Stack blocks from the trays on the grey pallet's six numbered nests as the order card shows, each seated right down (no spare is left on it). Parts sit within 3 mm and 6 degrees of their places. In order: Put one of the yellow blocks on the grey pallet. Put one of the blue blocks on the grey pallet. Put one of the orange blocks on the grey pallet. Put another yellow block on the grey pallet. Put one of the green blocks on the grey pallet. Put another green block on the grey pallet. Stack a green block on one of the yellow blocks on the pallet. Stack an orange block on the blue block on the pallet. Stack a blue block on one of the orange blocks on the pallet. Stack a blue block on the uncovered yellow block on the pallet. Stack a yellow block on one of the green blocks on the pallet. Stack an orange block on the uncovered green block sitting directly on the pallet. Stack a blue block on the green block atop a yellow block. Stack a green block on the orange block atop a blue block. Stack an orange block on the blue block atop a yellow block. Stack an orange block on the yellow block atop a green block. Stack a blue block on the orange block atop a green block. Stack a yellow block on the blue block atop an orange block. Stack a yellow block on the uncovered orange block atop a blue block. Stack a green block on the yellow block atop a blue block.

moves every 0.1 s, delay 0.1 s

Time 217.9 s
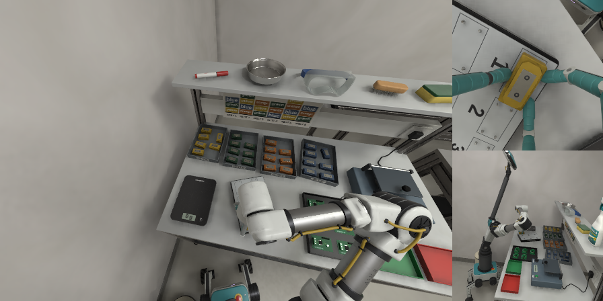C555 R520672280502600498401502483036t500472699i519513699m481513699e608605271

R499504499
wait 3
R499499499t500505499i500497500m499497500
Rt500501500i500500501m500500501
Rt500499500i501500500m499500500
Rt500498500i502501500m498501500
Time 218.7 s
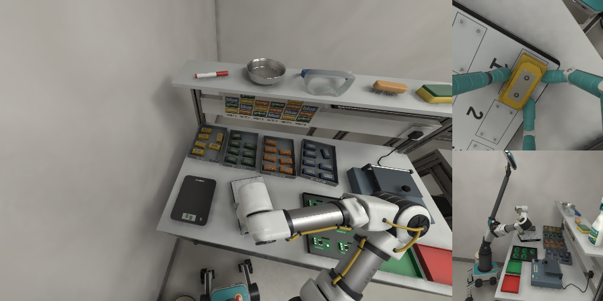C555 R520673280502600498401502483039t500470700i520514699m481514699e608606272

Rt500498500i503501500m497501500
Rt500498500i503501500m497501500
Rt500495500i507503500m492503500
Rt500497500i507503500
hold
R499497499m498500500
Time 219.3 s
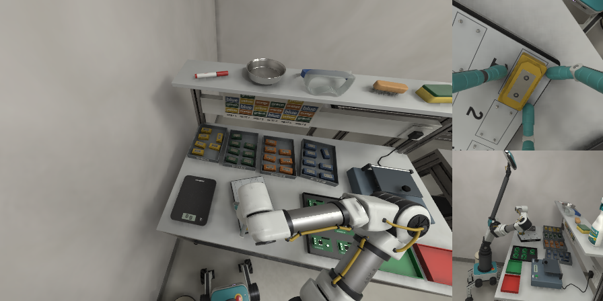C555 R520673280502600498401502483054t500466700i528517699m472517699e608606272

R499490499
R501482499500499500500
R505475503500497500500
R512472509500494500500
R526477523500490500500e520512491
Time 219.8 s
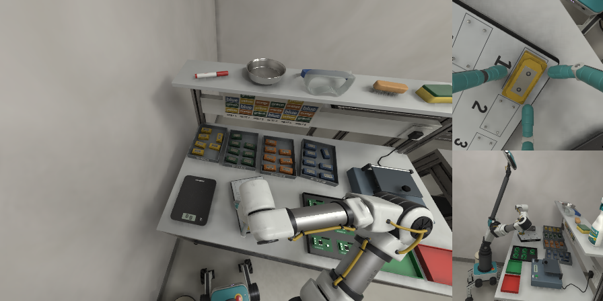C555 R521667281502600498402502481055t500466700i529517699m471517699e609605271

R541484535500485500500e528523490
R555493545500481500500e536535489
R564499549500479500500e538540487
R569503550500478499500e536539485
R572504548500477499500
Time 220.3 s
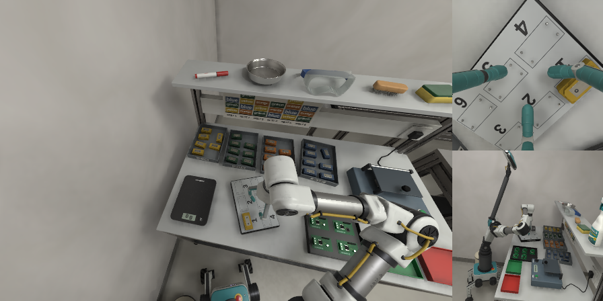C555 R541664298501600498409500458055t500466700i529517699m471517699e621616266

R574504546501477499500
R575504544501477499500
R577504541501477499500e522527483
R578504539500477499500
R579504536500477499500
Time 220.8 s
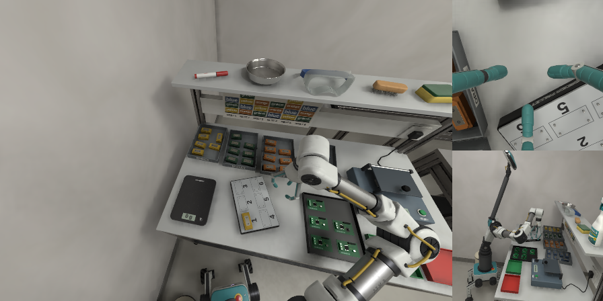C555 R571666316501600498427499432055t500466700i529517699m471517699e631629259

R580504534501477499500e514515484
R581504531501477498500e512510484
R582503528501477498500e510506485
R582503525501477498500e508505487
R581504522501478499500e506505492
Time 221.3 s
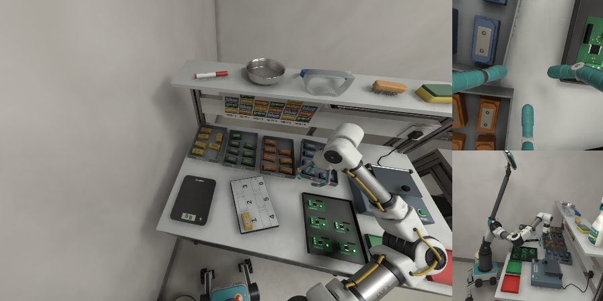C555 R603668329502600498452499412055t500466700i529517699m471517699e636633254

R572507518501480499500
R560510514501483499500
R541512509501487498500
R525512505501491498500
R512508501
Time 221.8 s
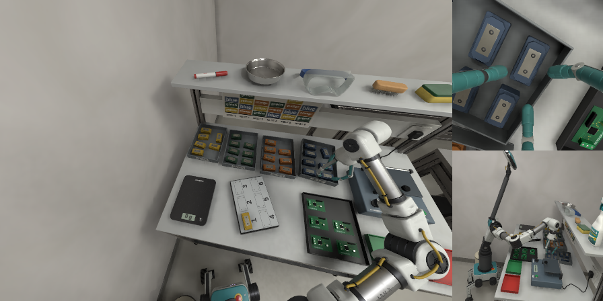C555 R625672335502600499472500404055t500466700i529517699m471517699e637635251

hold
R501500499
hold
hold
R500501495500498500500t500501500
R500504491500497500500t500505499i495497499m506497499
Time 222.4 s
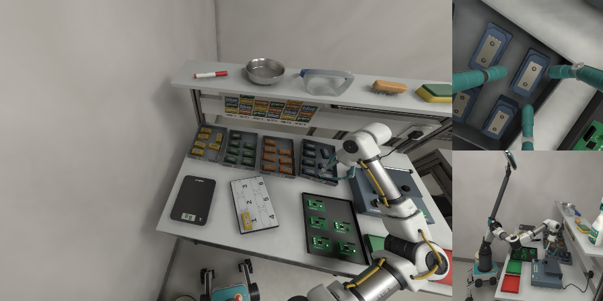C555 R627674335503600499474500403054t500466700i529517699m471517699e638636251

R501507491500497500500t500502500i499499500m501499500
R500509494t500504500i496497500m504498500
R499512497t500498501i502501501m498501501
R499514498t500498500
R499511499
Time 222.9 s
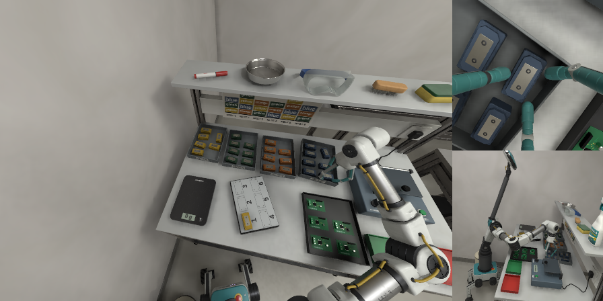C555 R627678333503600499477500403049t500468700i527516699m474514699e639639248

Rm498503500
Rm498503500
Rm497503500
R499499498
Rm498503501
Rt500503500i498498500m501501500
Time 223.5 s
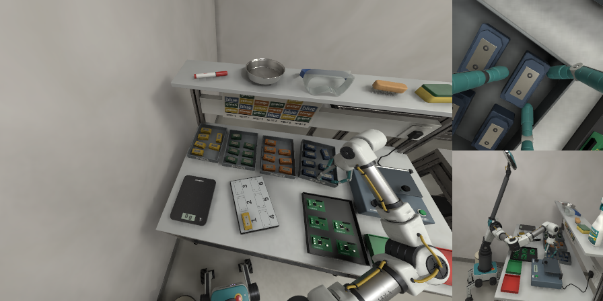C555 R627680333503600499477500403051t500467699i528517699m472515699e639640248

Rt500505500i496497500m504499500
Rt500505500m504498500
Rt500505500i496498500m504498500
Rt500499500i500499500m504498500
R499498499t500502499i498498499m502499499
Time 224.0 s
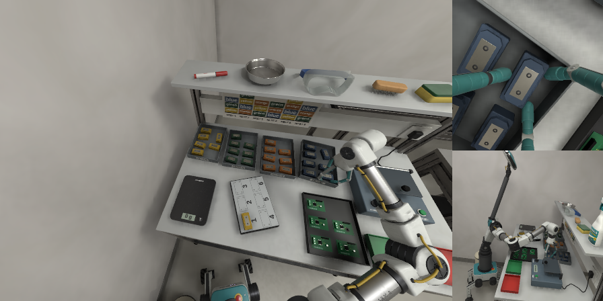C555 R627680333503600499477500403043t500472700i524515700m476514700e639640248

R499496499t500507498i493495498m506496498
R499490499i492495498m507496498
R498482499m506495499
R492473499500503500500t500507499i497495499m503495499
R484467500500508500500i499496500e491484511
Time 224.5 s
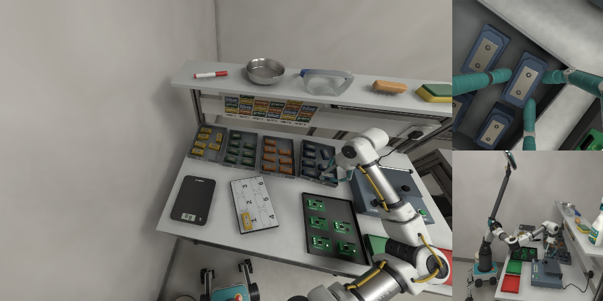C555 R627676333503600499476500403037t500472699i519513698m481514699e639638249

R466469500500513500500m501494499e489480514
R448475500500517500500e488480514
R431484497500521500500e487482516
R420489493500524500500i500495499e486483517
R414493487500526500500e486484516
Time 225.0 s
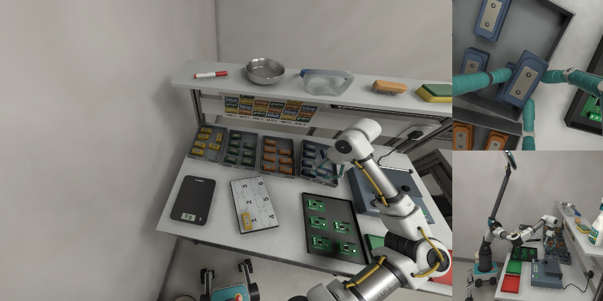C555 R607667333503600499455501411037t500472699i519513699m480513699e634630254

R413495481500526500500e486484515
R414496472500526501500e487485513
R417496466500526501500i500495499m500494499e488486511
R421496458500527501500e489485508
R425495451500527501500e489483506
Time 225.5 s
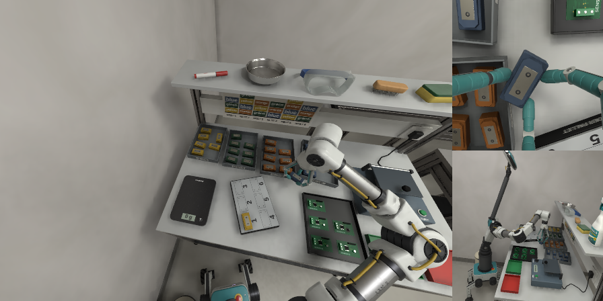C555 R574666323503600498427501432037t500472700i519512698m480513698e629624259

R430496443500527501500i501495500e490482503
R435496438499526501500e491480500
R440496433499526501500e492479497
R446497431499526501500e492478495
R456502435499524501500e494485496
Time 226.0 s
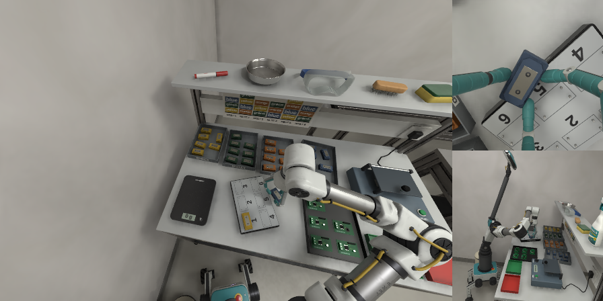C555 R549665300503600498407502462037t500472700i520512699m480513698e625614260

R465507443499520501500e497495500
R477511459499514501500e500503502
R486513475499509501500
hold
R497505495
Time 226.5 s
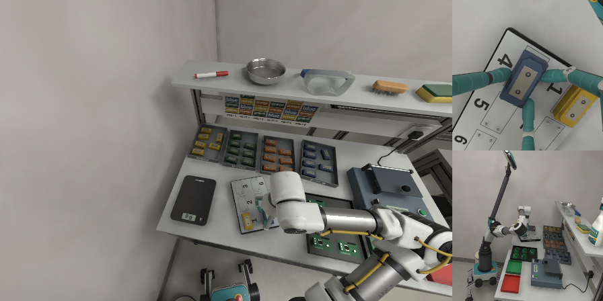C555 R540669284502600497402501481037t500472700i520512699m480513698e624612260

hold
hold
hold
R499502500500501499500
R498504501501502499500
R498506502
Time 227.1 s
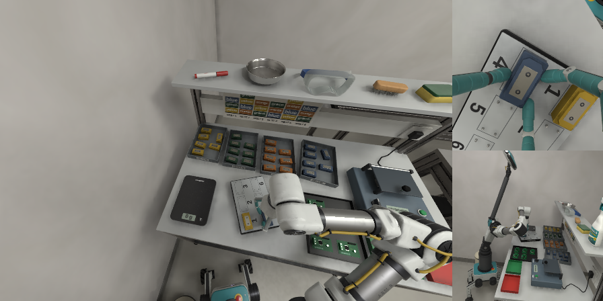C555 R540670284502600497402501482037t500472700i520512699m480513698e624613260

R499506501501502499500
R499506500
R499506499
hold
hold
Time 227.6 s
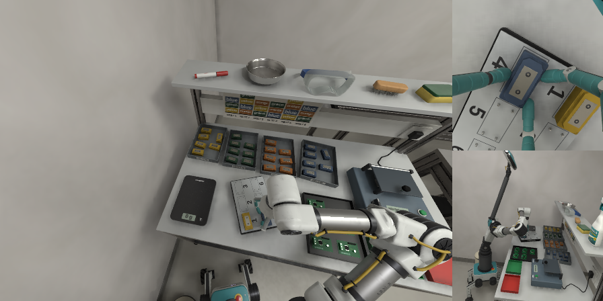C555 R540673285503600497401502484037t500472700i520512699m480513698e624614261

hold
Rt500506499i501496500m500496500
R499499499t500502500i500499500m500499500
Rt500499500i501500500m499500500
Rt500499500i501501500m499501500
Rt500498500i502501500m498501500
Rt500498500i503501500m497501500
Rt500495499i507503500m494503500
Rt500497500i507503501m494503501
Rm495502501
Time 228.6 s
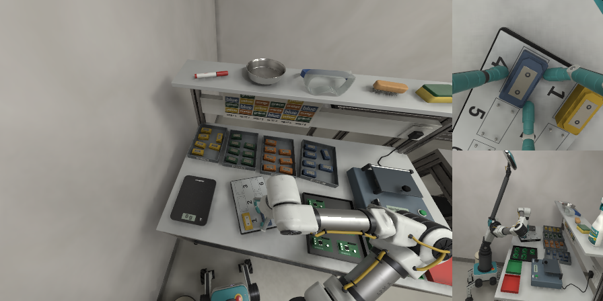C555 R540673285503600497401502484051t500466699i526516699m474516699e624614261

R499496498i503501500
R499490498m498500500
R500482500500499500500
R502475506500495500500
R504472515500489501500
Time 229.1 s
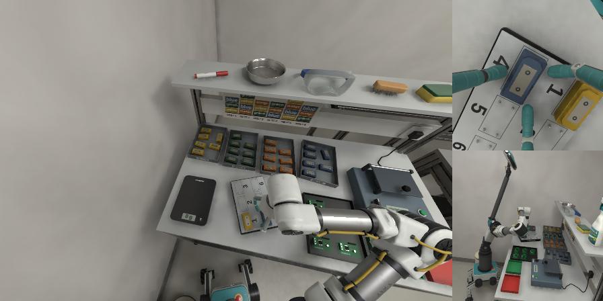C555 R540669285503600497402502483055t500466700i529517699m471517699e623613261

R509477533500479502500e499505505
R515485551500470503500e500512509
R520495566499463503500
R523502574499459503500
R524507578500457503500
